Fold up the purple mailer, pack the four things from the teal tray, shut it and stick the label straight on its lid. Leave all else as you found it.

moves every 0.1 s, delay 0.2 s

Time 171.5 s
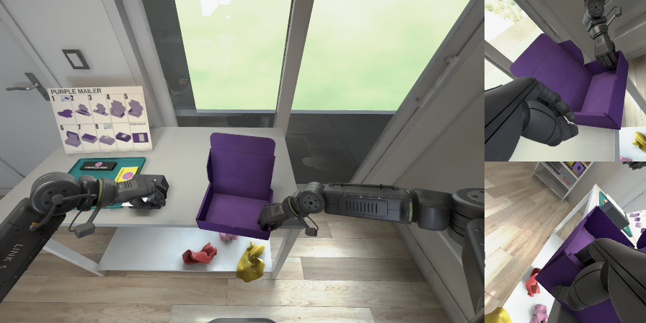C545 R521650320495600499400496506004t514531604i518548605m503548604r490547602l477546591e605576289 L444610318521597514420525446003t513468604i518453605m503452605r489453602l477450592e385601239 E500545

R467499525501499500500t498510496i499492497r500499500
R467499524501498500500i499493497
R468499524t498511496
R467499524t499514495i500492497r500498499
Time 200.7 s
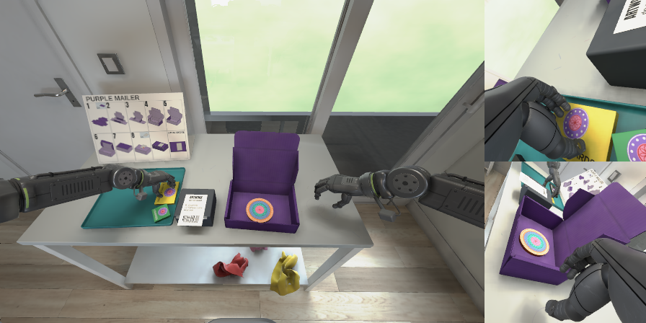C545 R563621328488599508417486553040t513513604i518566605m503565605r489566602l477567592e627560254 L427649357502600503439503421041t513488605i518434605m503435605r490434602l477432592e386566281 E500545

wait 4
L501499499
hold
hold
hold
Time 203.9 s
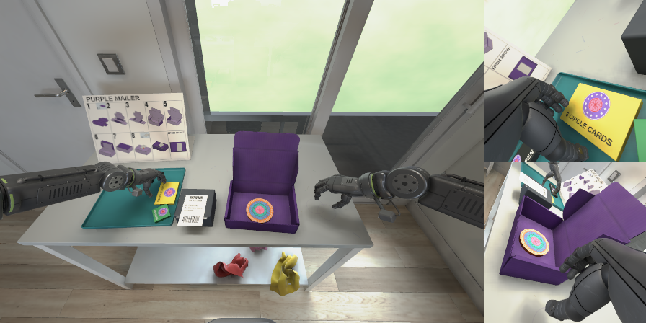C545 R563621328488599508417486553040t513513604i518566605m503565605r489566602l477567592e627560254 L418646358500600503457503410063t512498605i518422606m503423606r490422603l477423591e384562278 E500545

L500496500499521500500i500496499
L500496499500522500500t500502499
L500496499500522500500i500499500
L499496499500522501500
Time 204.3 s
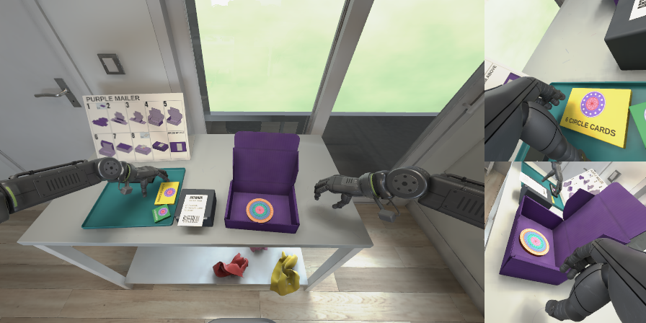C545 R563621328488599508417486553040t513513604i518566605m503565605r489566602l477567592e628560254 L417644358501600501436501424081t512510603i518412604m503411606r490410602l477415587e384566277 E500545

L500496500500521501500
L500496500500521501500
L499496500499521500500
L499496499499520500500
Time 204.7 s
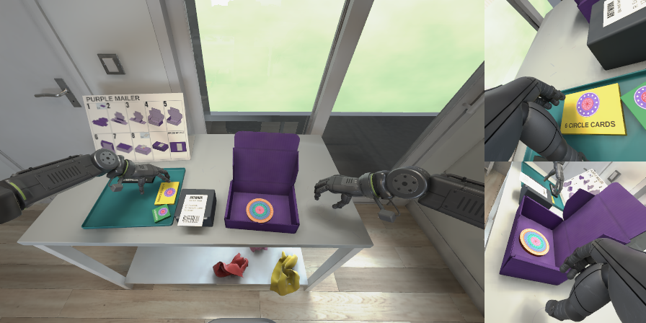C545 R563621328488599508417486553040t513513604i518566605m503565605r489566602l477567592e628560254 L417643358500600501418501443081t512510603i518412605m503411606r490410602l477415587e386570279 E500545

L500497499499514500500
hold
L500499499
hold
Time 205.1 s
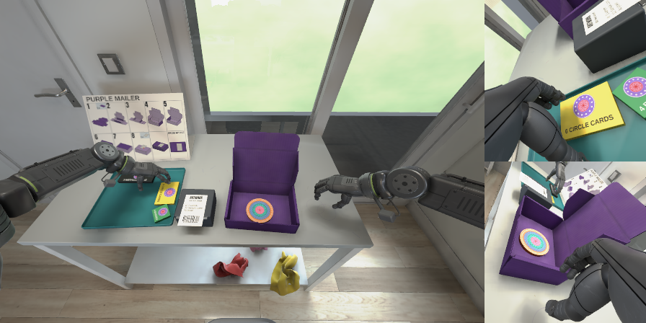C545 R563621327488599508417486553040t513513604i518566605m503565605r489566602l477567592e627560254 L417642358500600500407500462081t512510603i518412605m503411606r490410602l477415587e389572283 E500545

hold
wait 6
L496506491501507500500
L493513484500513500500
L492518482500515500500
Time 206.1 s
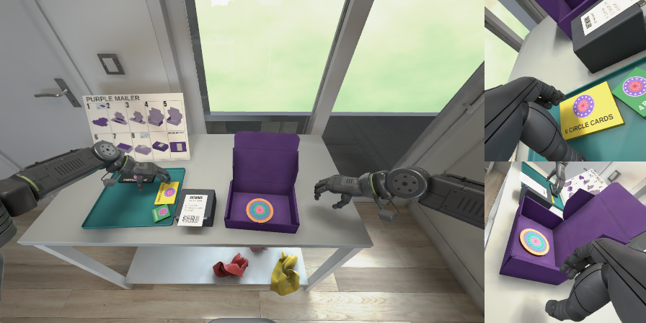C545 R563621328488599508417486553040t513513604i518566605m503565605r489566602l477567592e627560254 L417642358500600499407500463081t512510603i518412605m503411606r490410602l477414587e389572283 E500545

L494518487500511500500e505507504
L497517492500506500500
L499513496
L499508498500501501500
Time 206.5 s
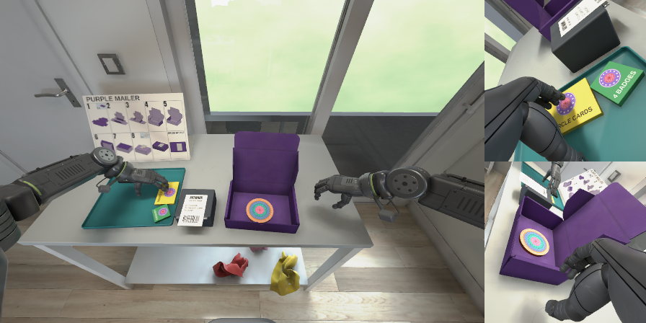C545 R563621328488599508417486553040t513513604i518566605m503565605r489566602l477567592e628560254 L415648353500600500403500477081t512510603i518412605m503411606r490410602l477414587e390575283 E500545

hold
L500502499
hold
hold
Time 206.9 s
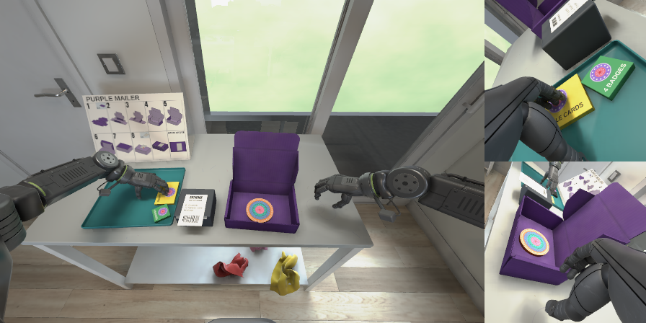C545 R563621328488599508417486553040t513513604i518566605m503565605r489566602l477567592e627560254 L414651353500600500402500479081t512510603i518412605m503410605r490410602l477413586e391576284 E500545

L499502499
L495502498500497501500
L490502498500494501500
L486501498500491501500
L484501498500490501500m499504501
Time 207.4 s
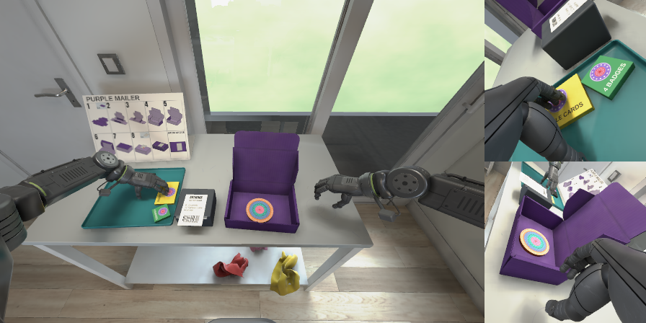C545 R563621328488599508417486553040t513513604i518566605m503565605r489566602l477567592e627560254 L414651353500600500402500479081t512510603i518412605m504409605r490410602l477413586e391576284 E500545

L483501498499490500500m499505501
L484501498499491500500m499506501
L489501499500493501500m499507501
L494500499
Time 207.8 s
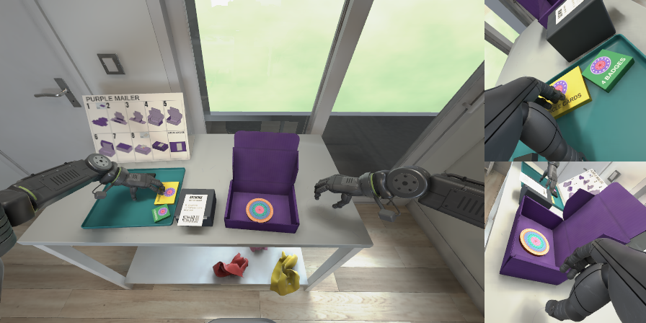C545 R563621328488599508417486553040t513513604i518566605m503565605r489566602l477567592e627560254 L409651352500600500405500468081t512510603i518412605m504407605r490410602l477413586e388576281 E500545

L498495499m500506501
L500489500499500501500m500506501
L508485504499504500500m500503501
L518485508500508500500m500498500
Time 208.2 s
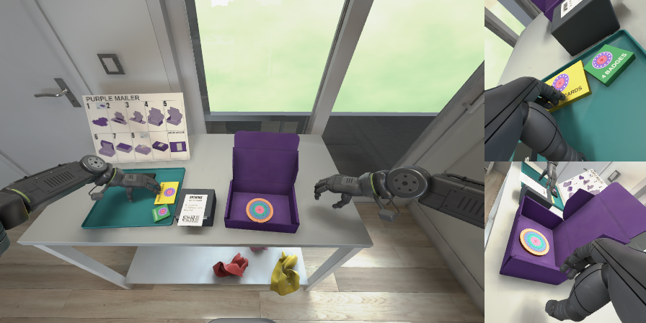C545 R563621328488599508417486553040t513513604i518566605m503565605r489566602l477567592e627560254 L406650352500600500407500463081t512510603i518412605m503411605r490410602l477413586e387575280 E500545

L527488513500512500500m500496500
L529490515500514500500
L521493511500510500500
L511496505
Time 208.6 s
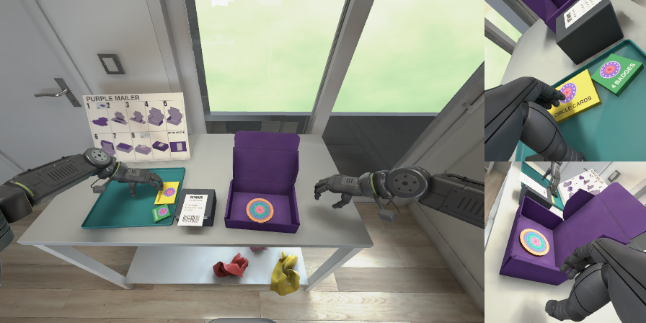C545 R563621328489599508417486553040t513513604i518566605m503565605r489566602l477567592e628560254 L411646355500600500404500470081t512510603i518412605m503412606r490410602l477413586e389574283 E500545

hold
hold
hold
hold
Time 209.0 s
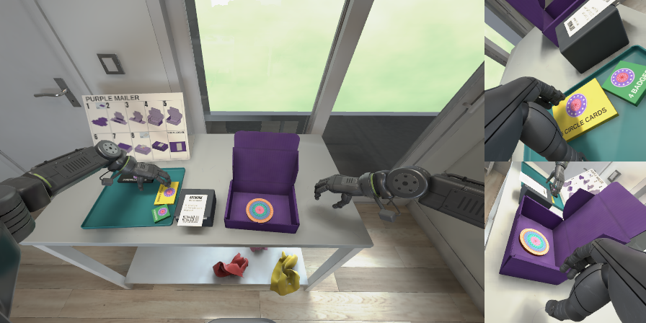C545 R563621327488599508417486553040t513513604i518566605m503565605r489566602l477567592e627560253 L417644358500600500402500479081t512510603i518412605m503410606r490410602l477413586e393574287 E500545

hold
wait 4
L511503497500507500500e507499507
L520507494500513500500
L520511494500513500500
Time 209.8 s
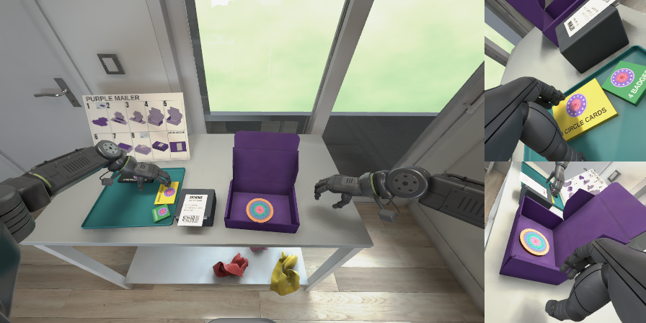C545 R563621327488599508417486553040t513513604i518566605m503565605r489566602l477567592e628560254 L417644358500600500402500479081t512510603i518412605m503410606r490410602l477413586e393574287 E500545

L512513495500509500500
L504512497
L500509499
L498507499
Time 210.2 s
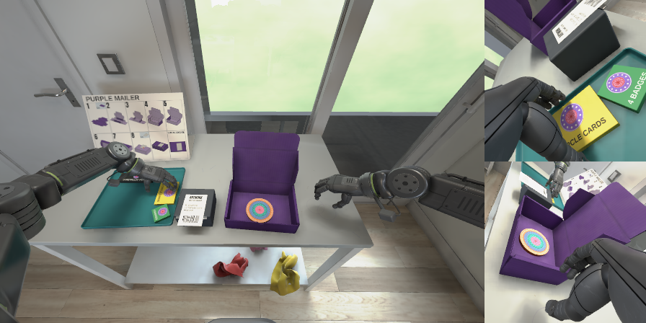C545 R563621327488599508417486553040t513513604i518566605m503565605r489566602l477567592e627560253 L422648356500600500400500492081t512510603i518412605m503410606r490410602l477413586e396575289 E500545

L497506499
L497504499
L496503498
L494504498
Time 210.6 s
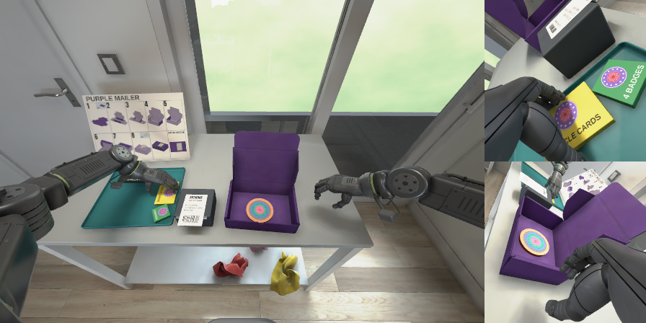C545 R563621327488599508417486553040t513513604i518566605m503565605r489566602l477567592e628560253 L422651356500600500400500494081t512510603i518412605m503410605r490410602l477413586e398577290 E500545

L491504498m500502500
L490505498m501504501
L489505498m501506501
Lm501507502
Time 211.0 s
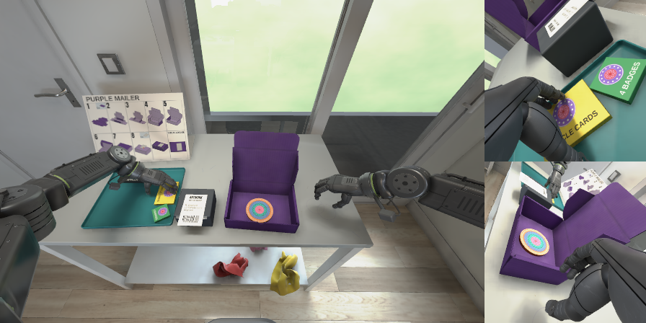C545 R563621328488599508417486553040t513513604i518566605m503565605r489566602l477567592e627560254 L420651356501600500400501494081t512510603i518411604m503406604r490410602l477413586e398578290 E500545

Lm500508502
Lm500509502
Lm500510502
Lm500511503
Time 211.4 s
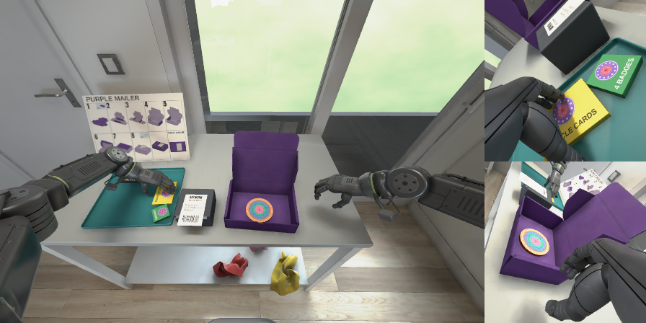C545 R563621328488599508417486553040t513513604i518566605m503565605r489566602l477567592e627560254 L418652356502600500400502494081t512510603i518410604m503406604r490410602l477413586e398579291 E500545

Li500502501m500512503
hold
L497503499m501513503
L496500499i500502501
L497495499m501513502
L499493499m500512502
L504493499
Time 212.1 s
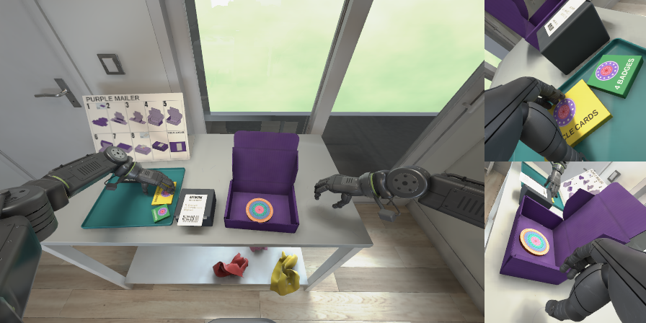C545 R563621328488599508417486553040t513513604i518566605m503565605r489566602l477567592e627560254 L418651357502600500400502494081t512510603i518411604m504409605r490410602l477413586e398579291 E500545

L508495499i500499500m500498500
L509498499m500492499
L506502499m500491498
L503505499m500493499
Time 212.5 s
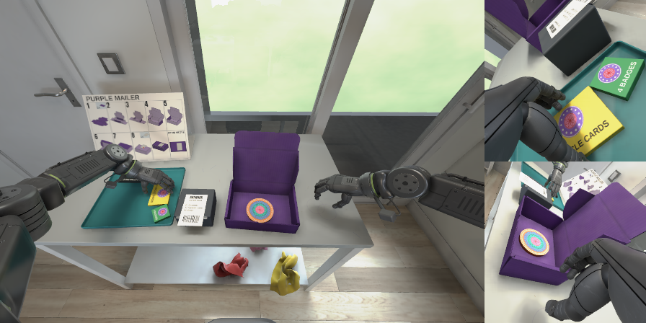C545 R563621327488599508417486553040t513513604i518566605m503565605r489566602l477567592e628560253 L419649356500600500400500493081t512510603i518412605m504420607r490410602l477413586e397577290 E500545

L501507499
L500507499
L500505499
hold
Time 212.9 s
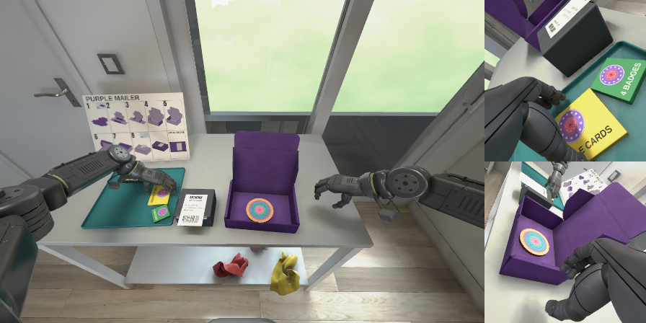C545 R563621327488599508417486553040t513513604i518566605m503565605r489566602l477567592e627560253 L421651356500600500400500493081t512510603i518412605m504411606r490410602l477413586e398578290 E500545

hold
hold
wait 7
L496501497500499500500t500491502i500503501m500504500r500504500l500503502
L492501496500498500500t500489502i500509501m500509500r500510500l500507504
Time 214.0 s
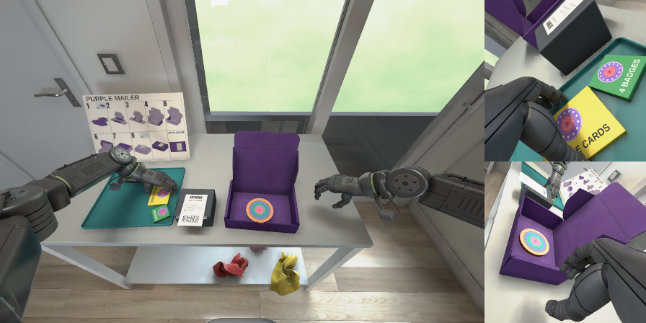C545 R563621327488599508417486553040t513513604i518566605m503565605r489566602l477567592e627560253 L421652356500600500400500493081t512510603i518412605m504410606r490410602l477413586e399579290 E500545

L492501496500498500500i500511500m500511499r500512500l500504502
Lt500494500m500509499r500506500l500504502
Lt501500500i500494498m500505500r500504500l500502501
Lt501493501i500496500m500500501r500502500
